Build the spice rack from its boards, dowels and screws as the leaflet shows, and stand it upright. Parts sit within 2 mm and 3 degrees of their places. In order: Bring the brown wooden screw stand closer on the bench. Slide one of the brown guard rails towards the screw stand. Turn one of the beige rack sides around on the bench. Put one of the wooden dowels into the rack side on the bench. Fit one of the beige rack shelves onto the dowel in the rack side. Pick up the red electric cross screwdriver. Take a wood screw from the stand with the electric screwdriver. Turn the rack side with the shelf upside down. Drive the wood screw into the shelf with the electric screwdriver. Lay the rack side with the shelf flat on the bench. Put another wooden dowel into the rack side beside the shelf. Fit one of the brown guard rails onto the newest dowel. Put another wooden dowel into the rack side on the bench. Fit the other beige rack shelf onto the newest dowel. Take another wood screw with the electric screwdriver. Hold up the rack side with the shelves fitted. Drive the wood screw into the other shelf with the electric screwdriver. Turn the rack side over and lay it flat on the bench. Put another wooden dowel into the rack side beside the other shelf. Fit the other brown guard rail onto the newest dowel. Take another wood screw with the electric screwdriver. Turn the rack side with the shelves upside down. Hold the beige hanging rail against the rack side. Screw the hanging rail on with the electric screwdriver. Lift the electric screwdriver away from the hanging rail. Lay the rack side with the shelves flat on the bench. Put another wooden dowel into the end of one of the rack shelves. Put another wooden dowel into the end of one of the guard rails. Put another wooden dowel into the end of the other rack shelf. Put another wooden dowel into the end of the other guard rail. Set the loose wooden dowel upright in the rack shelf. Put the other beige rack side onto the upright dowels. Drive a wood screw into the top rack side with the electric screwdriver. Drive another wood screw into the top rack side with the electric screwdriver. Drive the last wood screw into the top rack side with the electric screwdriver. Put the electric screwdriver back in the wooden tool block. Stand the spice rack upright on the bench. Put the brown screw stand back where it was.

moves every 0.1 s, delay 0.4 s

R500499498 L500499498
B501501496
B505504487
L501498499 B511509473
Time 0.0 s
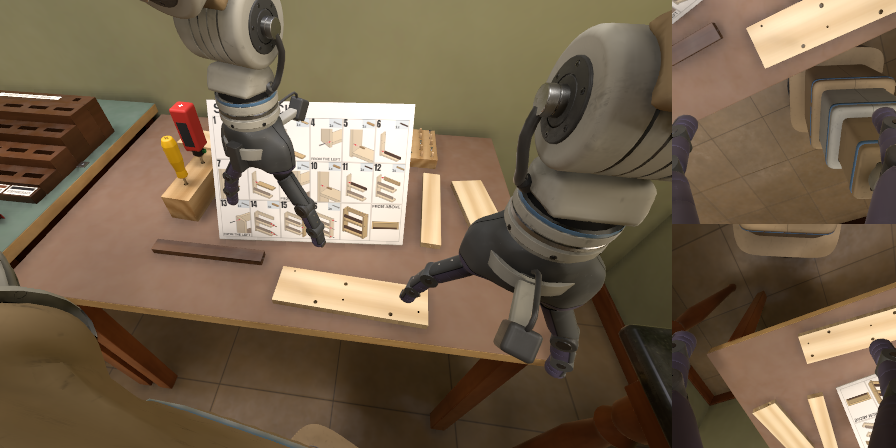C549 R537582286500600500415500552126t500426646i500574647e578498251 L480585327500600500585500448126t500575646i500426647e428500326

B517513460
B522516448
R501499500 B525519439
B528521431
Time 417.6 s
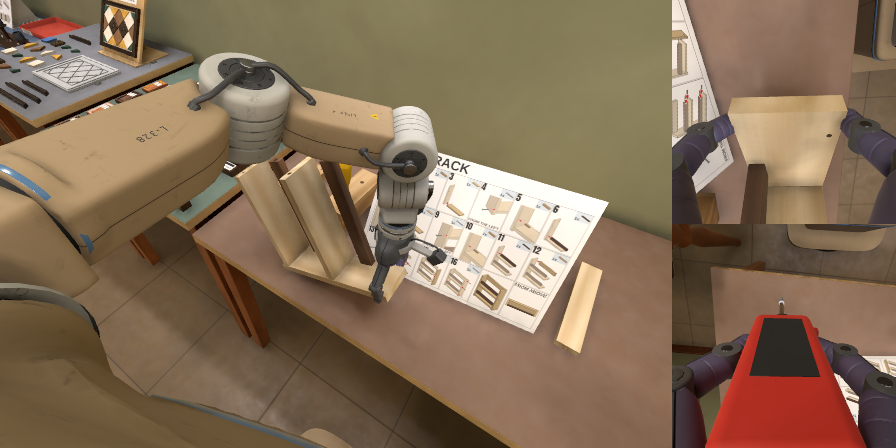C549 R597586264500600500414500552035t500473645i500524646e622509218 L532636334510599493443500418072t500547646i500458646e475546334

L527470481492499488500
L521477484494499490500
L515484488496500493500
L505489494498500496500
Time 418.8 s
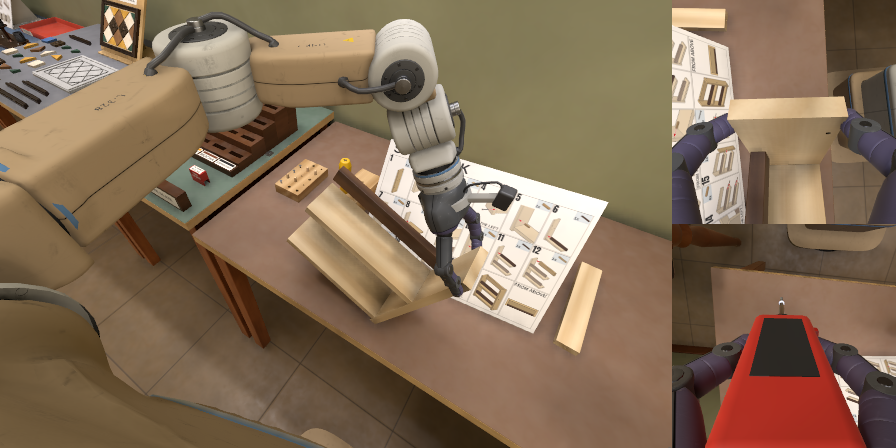C549 R597586264500600500414500552035t500473645i500524646e622509218 L549606324541587472443500418072t500547645i500458646e464540339

L468498519
L475500514
L481501510
L492499503
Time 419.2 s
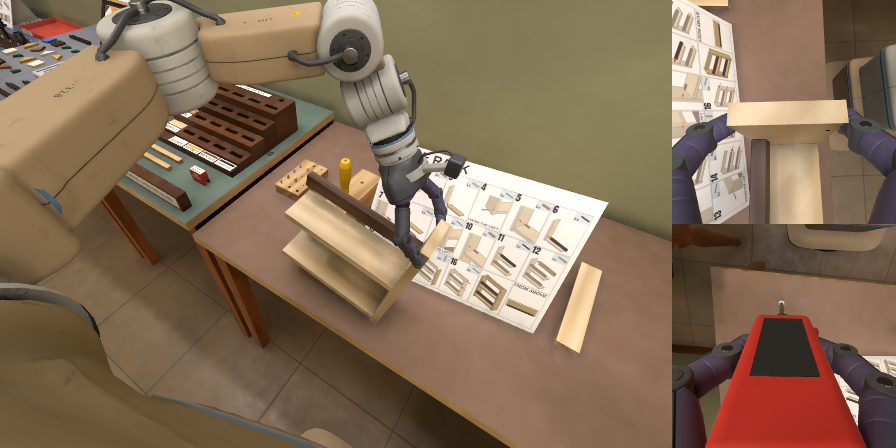C549 R597586264500600500414500552035t500473645i500524646e622509218 L535602334542586472444500417072t500547645i500458646e451539341

L505496494
L510494491
L507494493
hold
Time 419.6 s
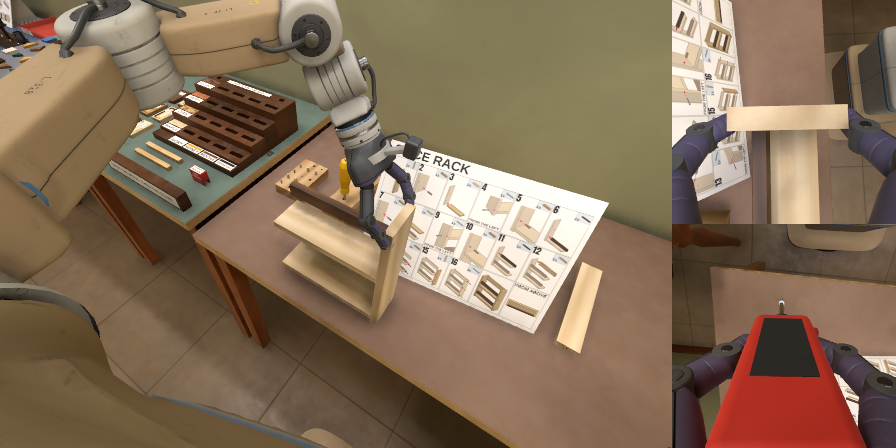C549 R597586264500600500414500552035t500473645i500524646e623509218 L526601340542586472444500417072t500547645i500458646e445538342

hold
hold
L513491489e514493498
L528486479e527490496
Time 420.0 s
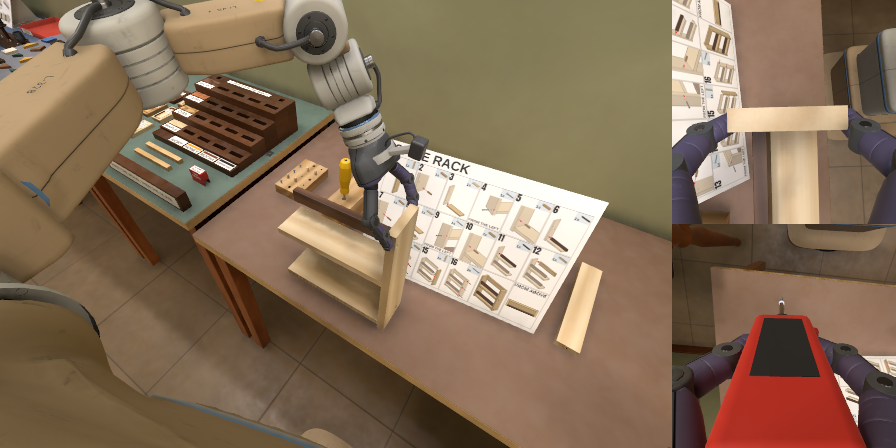C549 R597586264500600500414500552035t500473645i500524646e622509218 L528601338541587472443500418072t500547645i500458646e447538341

L541481471e538488493
L546481468
L546481467
L544482468
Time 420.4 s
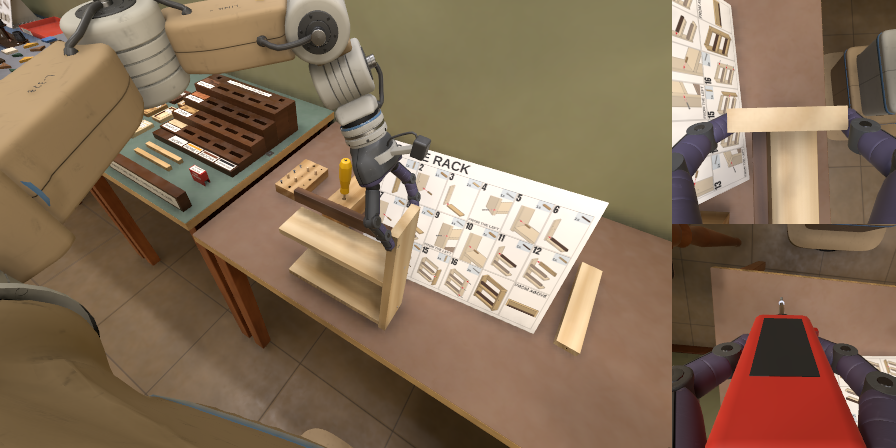C549 R597585264500600500414500552035t500473645i500524646e623509218 L532599335541587472443500418072t500547645i500458646e452536340

L538485472
L531488476
L522490483
L514491489
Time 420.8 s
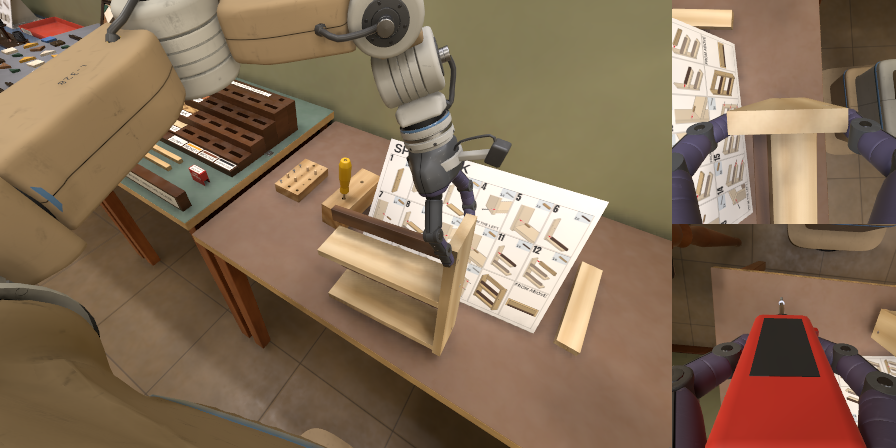C549 R597585264500600500414500552035t500473645i500524646e622509218 L551592322541587472443500418072t500547645i500458646e470531335

L502493497499500497500
L493494502497500494500
L486494507495500492500
L484494509493500490500
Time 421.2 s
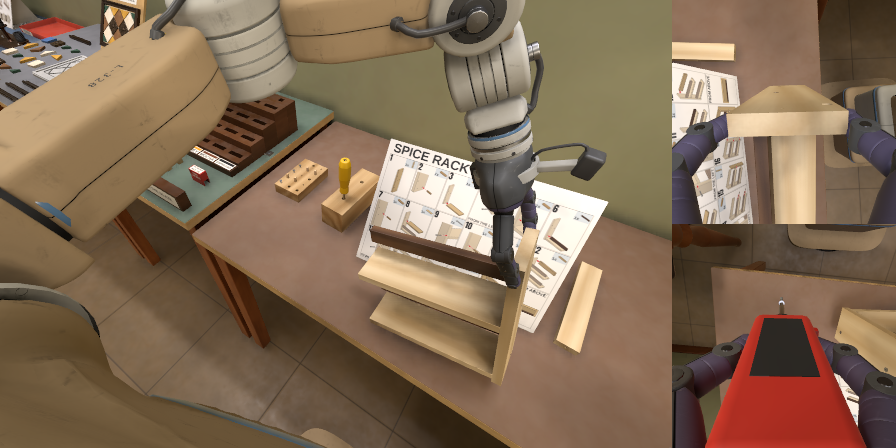C549 R597585264500600500414500552035t500473645i500524646e622509219 L564588313541587472443500418072t500547645i500458646e481529329

L483494509492500489500e466517517
L482494510492500488500
L480494510492500487500
L480494511491500487500
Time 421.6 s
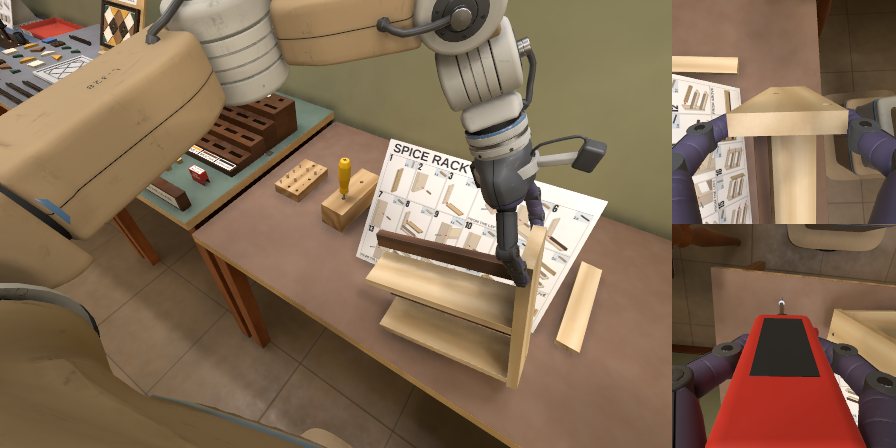C549 R597585265500600500414500552035t500473645i500524646e622509219 L562586315548581467444500417072t500547645i500458646e472534335

L478494513492501488500
L474494515494501490500
L469493518496500494500
L465493521497500496500
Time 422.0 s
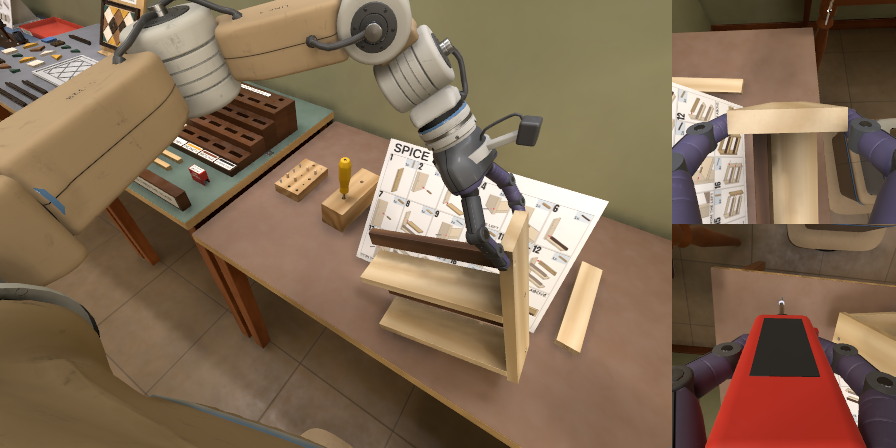C549 R597585264500600500414500552035t500473645i500524646e622509218 L556584319562566458444500417072t500547645i500458646e455543341

L463494523
L462495524
L461498524500500500500e476491498
L463500523e480491498
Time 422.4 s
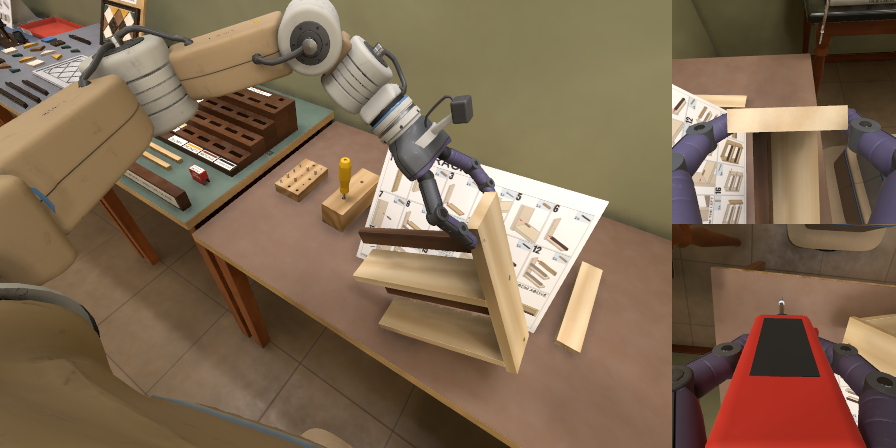C549 R597585264500600500414500552035t500473645i500524646e622509218 L545580326569555453444500417072t500547645i500458646e441547342

L466501521e485491498
L470503518
L476503513
L484502508
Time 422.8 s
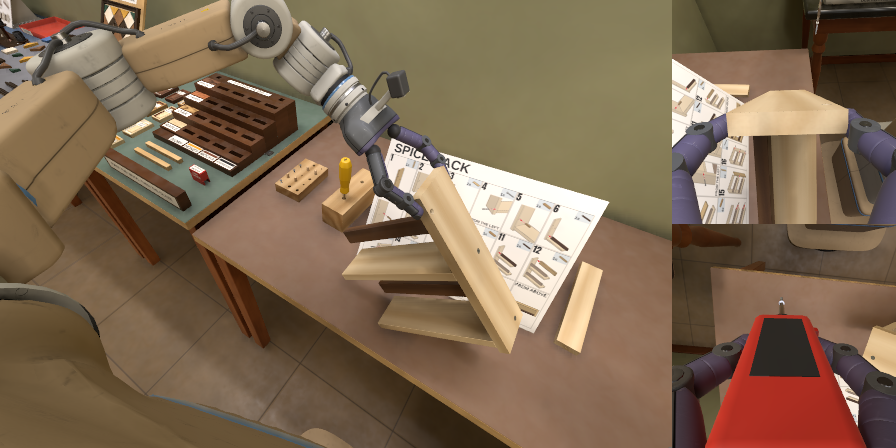C549 R597585264500600500414500552035t500473645i500524646e622509218 L530579337570553452444500417072t500547645i500458646e430545341

L492501504
hold
hold
hold
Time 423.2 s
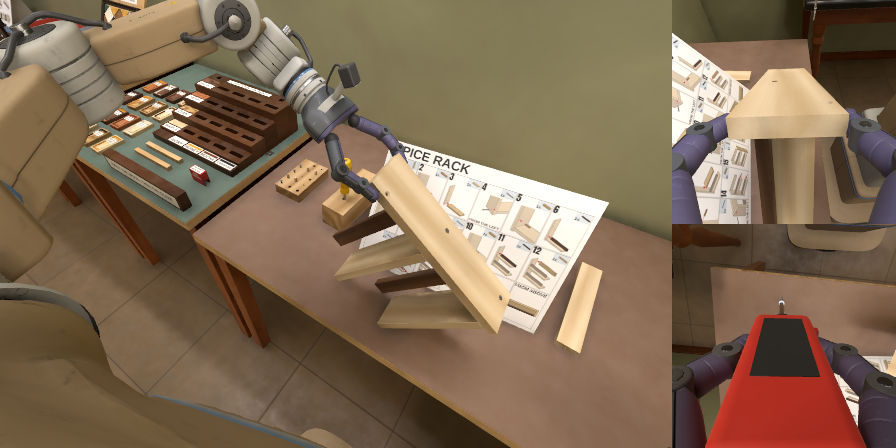C549 R597586264500600500414500552035t500473645i500524646e622509218 L519581345570553452444500417072t500547645i500458646e425543340

L494501502
L487503507
L479505512501500501500
L472507516502500502500
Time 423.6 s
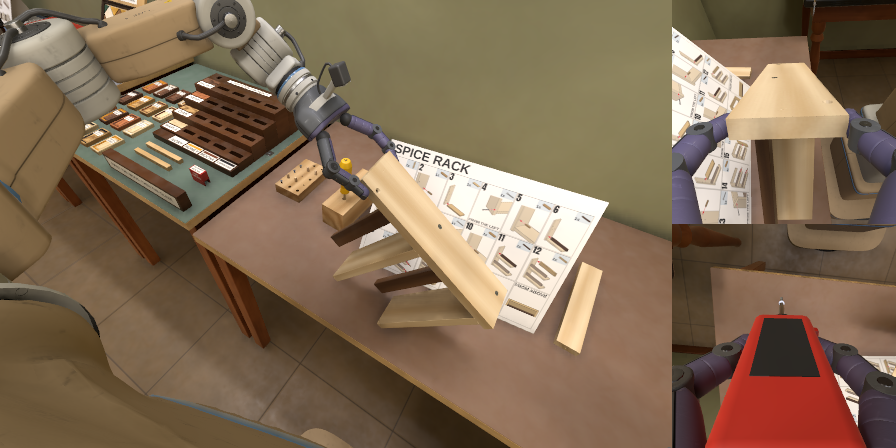C549 R597586264500600500414500552035t500473645i500524646e622509218 L517581346570553452444500417072t500547645i500458646e425543340

L467510520502500503500
L464513522502500503500
L465516521502500503500
L466518520502501503500
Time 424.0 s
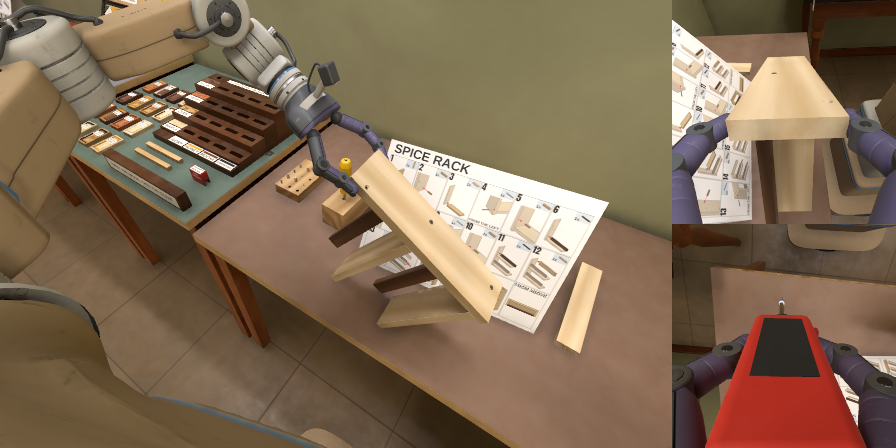C549 R597586264500600500414500552035t500473645i500524646e622509218 L511583350570553453444500417072t500547645i500458646e424541339

L470518518502501503500e519490504
L476515514502500503500e514495502
L482511509502500502500e512500502
L489508505
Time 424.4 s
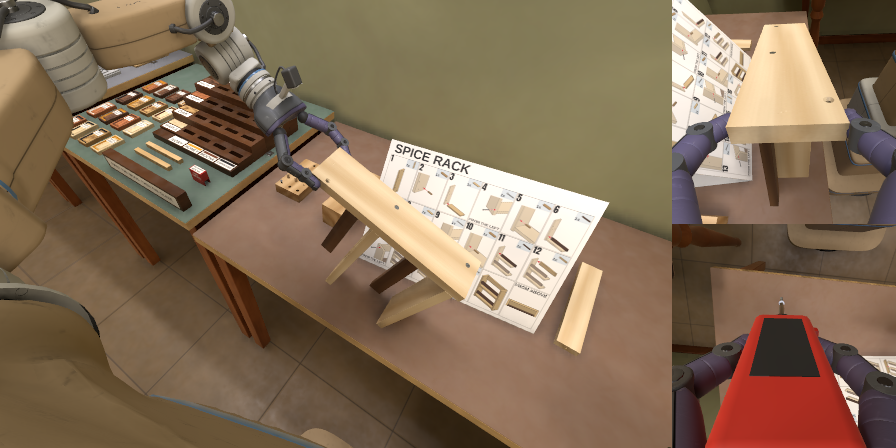C549 R597586264500600500414500552035t500473645i500524646e623509218 L496590360568557454444500417072t500547645i500458646e428537340

L499507499
L509509492501500501500
L516514487
L520516485
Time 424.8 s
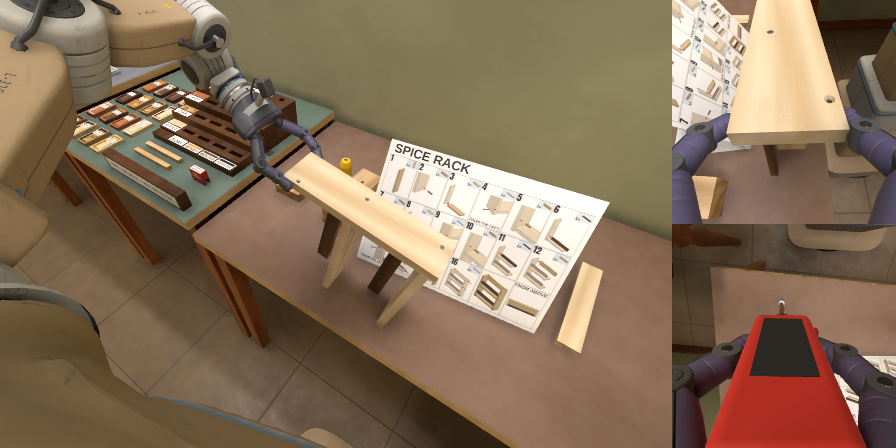C549 R597585264500600500414500552035t500473645i500524646e622509218 L487596366567559455444500417072t500547645i500458646e431536340

L517513487
L512510490
L503507495
L497507500
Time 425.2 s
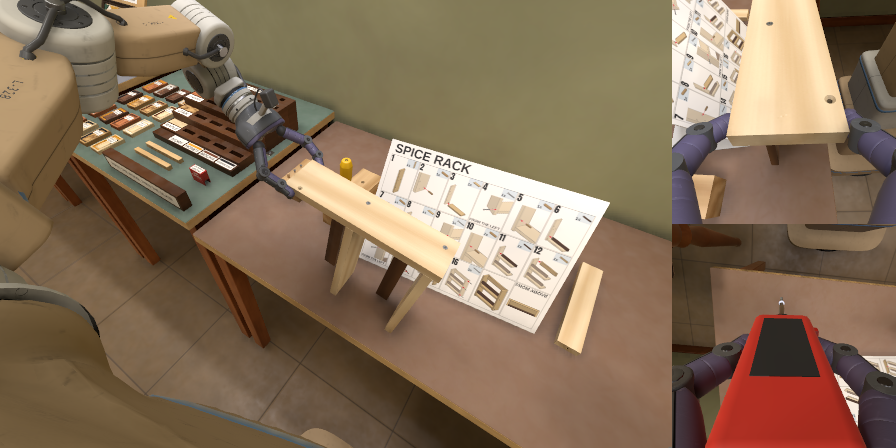C549 R597585264500600500414500552035t500473645i500524646e623509218 L490601364566560455444500417072t500547645i500458646e430541341

L494507502
L495506501
L498502499
hold
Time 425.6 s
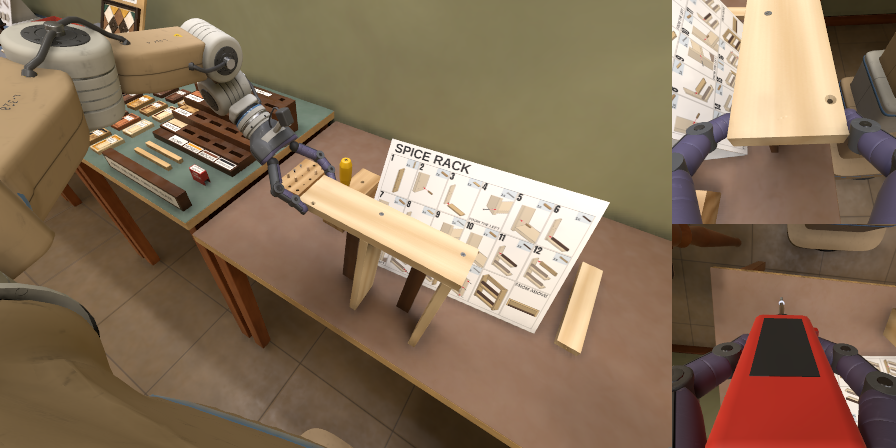C549 R597585264500600500414500552035t500473645i500524646e623509218 L493606362566560455444500417072t500547645i500458646e429544341

hold
L500499498
hold
hold
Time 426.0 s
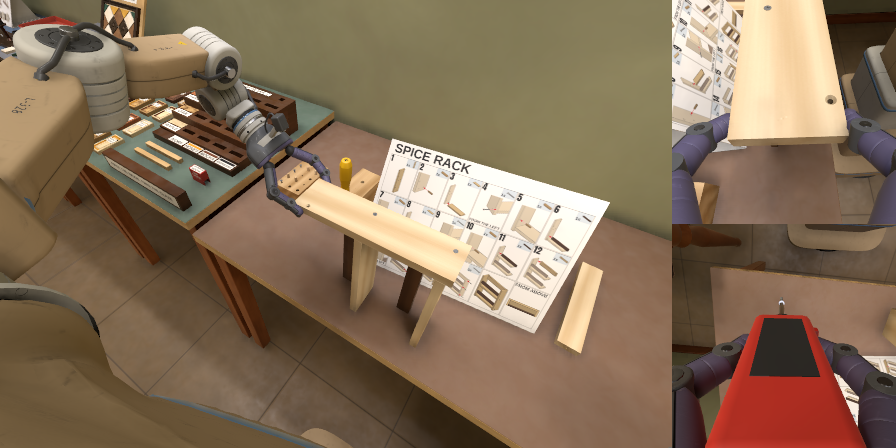C549 R597585264500600500414500552035t500473645i500524646e623509218 L492608363567560455444500417072t500547645i500458646e430545341

L500498498500500500500
hold
hold
hold
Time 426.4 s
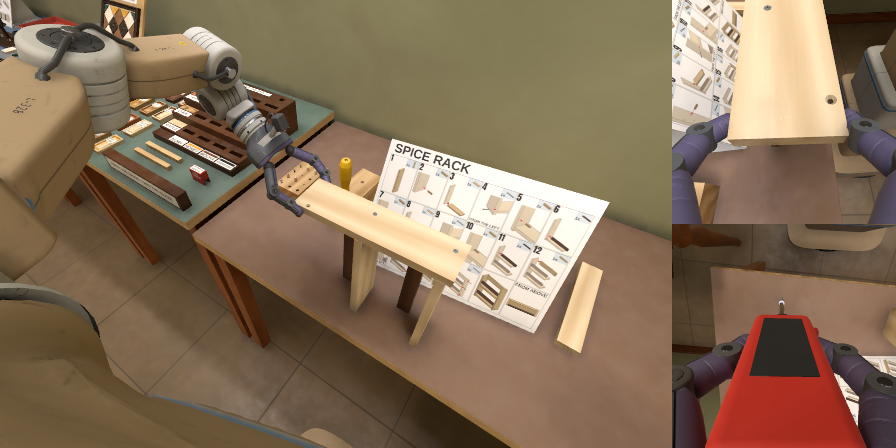C549 R597585264500600500414500552035t500473645i500524646e622509218 L492608363567560455444500417072t500547645i500458646e430545341

hold
hold
hold
hold
hold
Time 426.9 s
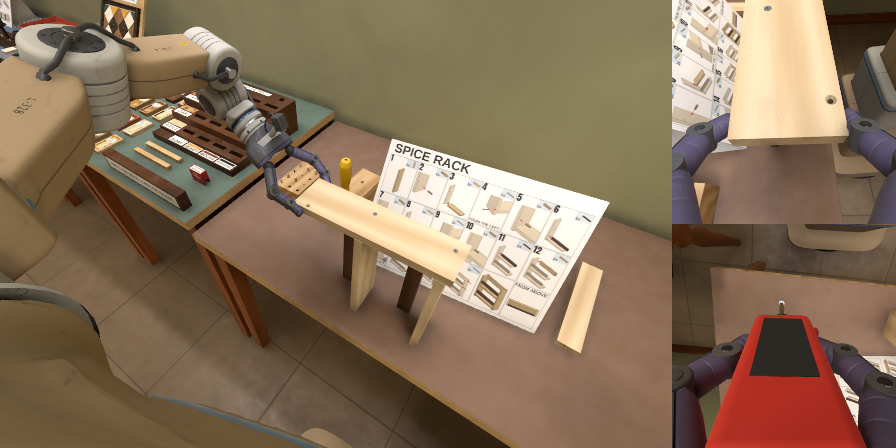C549 R597585264500600500414500552035t500473645i500524646e622509218 L492608363567559455444500417072t500547645i500458646e430545341

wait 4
Lt500473496i500538490
Lt500498500i500504500
Lt500502500i500498500
Lt500504500i500497500
Lt500509500i500490500
Lt500517500i500481500
Lt500511500i500484500
Lt500504500i500491500
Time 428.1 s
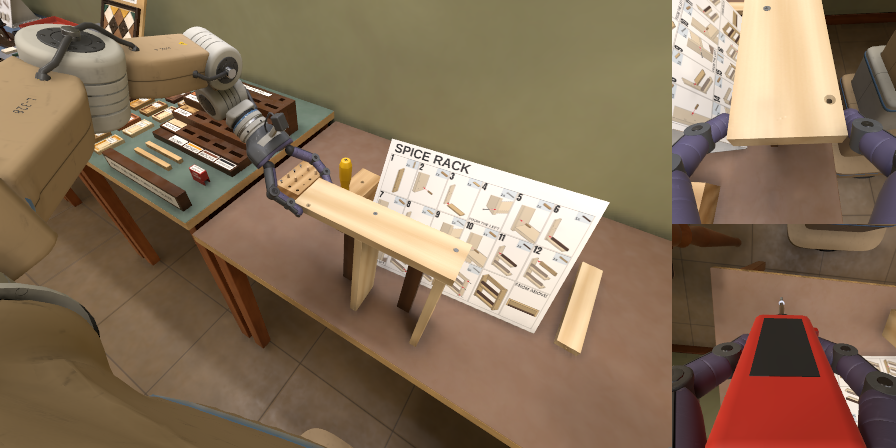C549 R597585264500600500414500552035t500473645i500524646e622509218 L491608364567560455444500417078t500550645i500455646e430545341

Li500499500
hold
hold
hold
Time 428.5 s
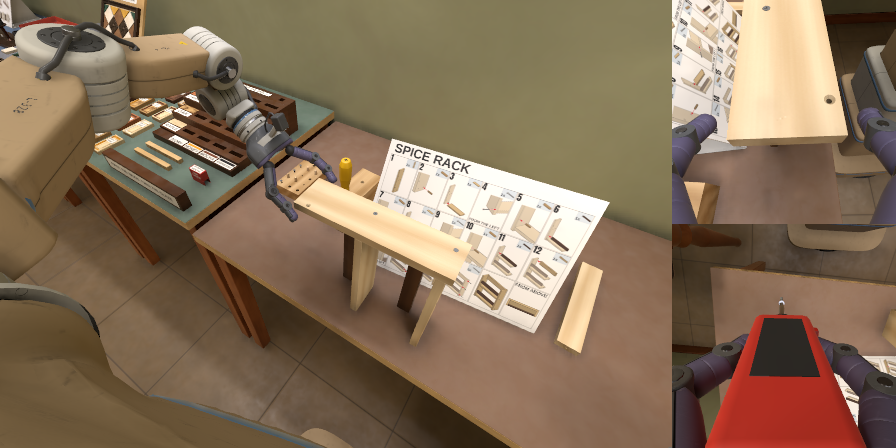C549 R597585264500600500414500552035t500473645i500524646e622509218 L491608363567560455444500417108t500563646i500439647e430545341

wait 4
L502498497
hold
hold
hold
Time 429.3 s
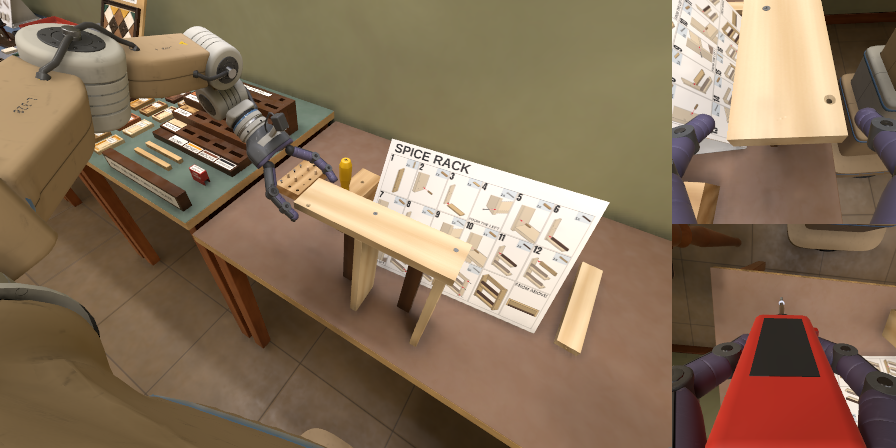C549 R597585264500600500414500552035t500473645i500524646e622509218 L491608363567560455444500417106t500561646i500439647e431545341

R500488498e495490498 L493493501500500501500t500490500i500509500
R500478498e490481494 L485486506501500502500t500488500i500512500
R501469499e485474492 L481477510504501505500t500489500i500511500
R501465500500501500500e482471491 L483473510508502509500t500493501i500514501
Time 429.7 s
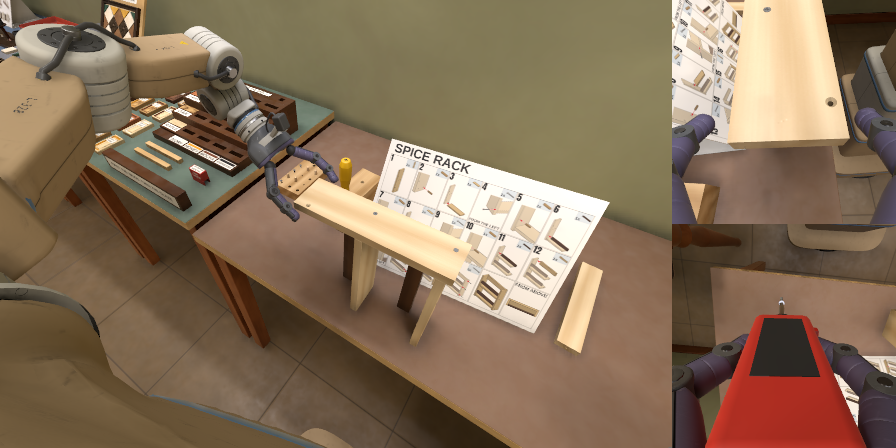C549 R597585264500600500414500552035t500473645i500524646e622509218 L492608363567560455444500417106t500561646i500439647e431545341

R501468499e482473492 L495477503511502515500t500504500i500503500
R501476499e485480495 L507485495514503520500t500503500e499472496
R501487498e491490498 L513490491516503522500t500501499
Re496497501 L514490491516503521500t500493500i500510499
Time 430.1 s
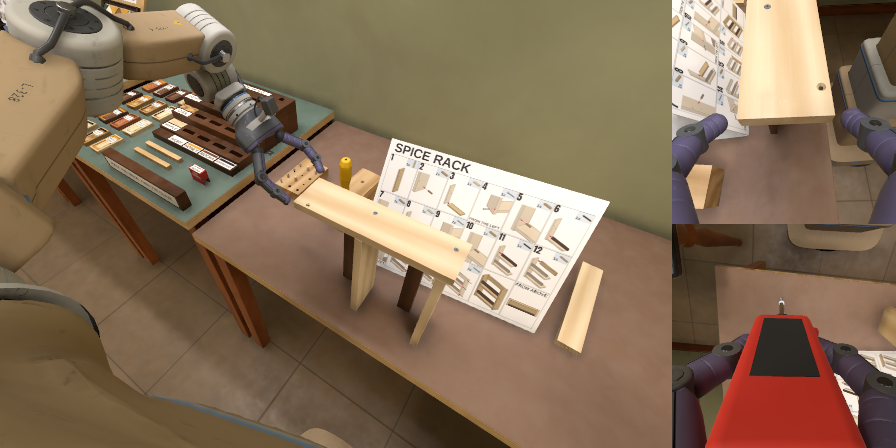C549 R597574265500600500415500552035t500473645i500524646e617499214 L485600368562567458443501418081t500549646i500452647e432536341

L515490491516503521500t500497500i500499500e521474496
R500498499 L515491491516503521500e530473495
L514491490515503520500e535473492
L514492490514503518500e539477491
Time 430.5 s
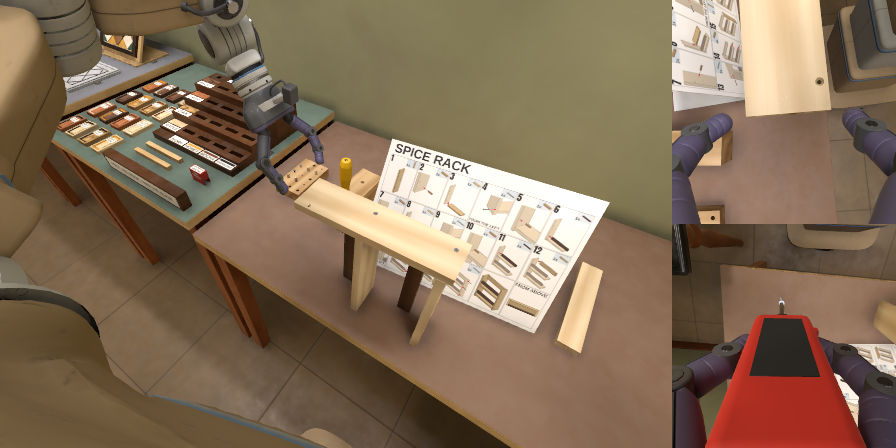C549 R598568265500600500415500552035t500473645i500524646e613494212 L488596367536589474439501421079t500550646i500454647e432525339

L521494486511506513500e541483491
L528497481506508508500e539489491
L527498481502508504500e532492491
L520498486501507501500e521496494
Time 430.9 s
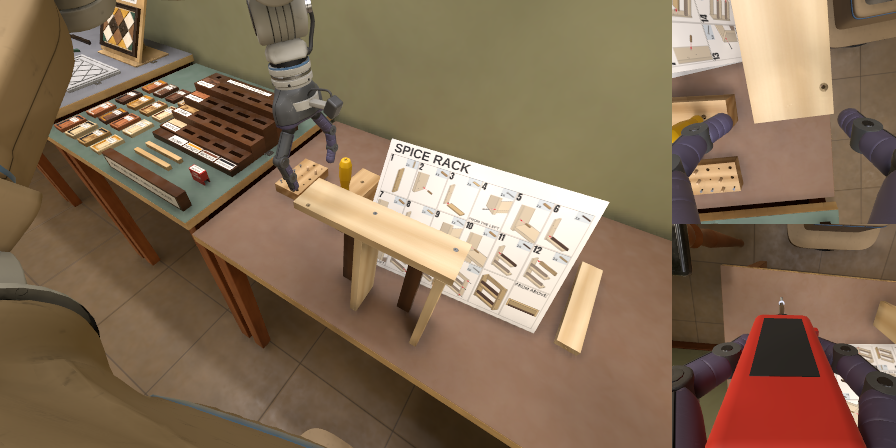C549 R598568265500600500415500552035t500473645i500524646e613493212 L494594364507600495436501424080t500549646i500452647e445513336

L510499492e511499497
hold
hold
hold
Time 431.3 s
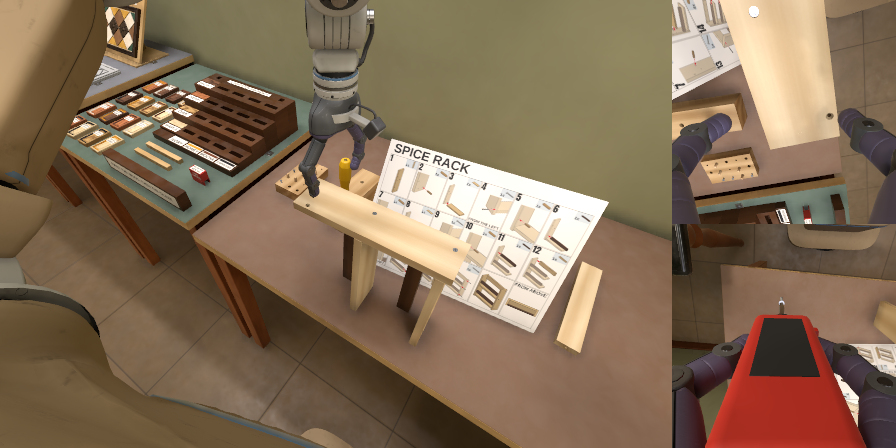C549 R598568265500600500415500552035t500473645i500524646e612494213 L504593357499600501427500431080t500549646i500452647e456509332

hold
hold
R500498500 L498499500
hold
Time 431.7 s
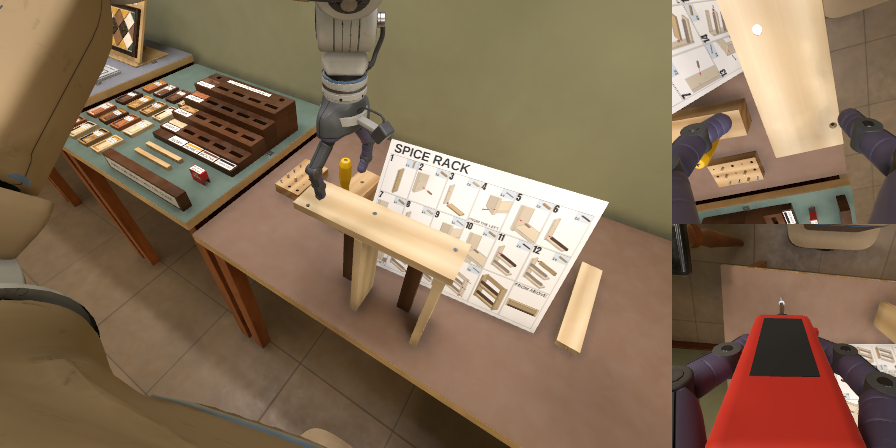C549 R598568265500600500415500552035t500473645i500524646e613494212 L505593357500600501427500432080t500549646i500452647e457509332

R500498500
hold
hold
hold
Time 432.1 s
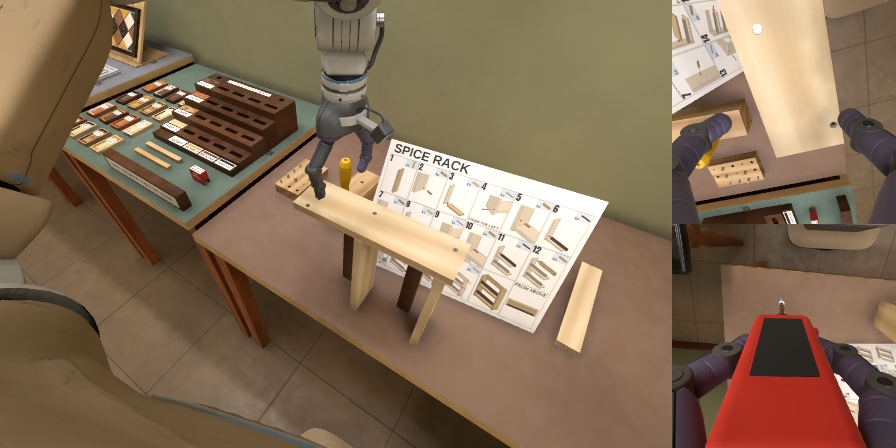C549 R598568265500600500415500552035t500473645i500524646e613494213 L505593357500600500427500432080t500549646i500452647e457509332

B501500497
B502501490
R499498499 B505501480
B508502468
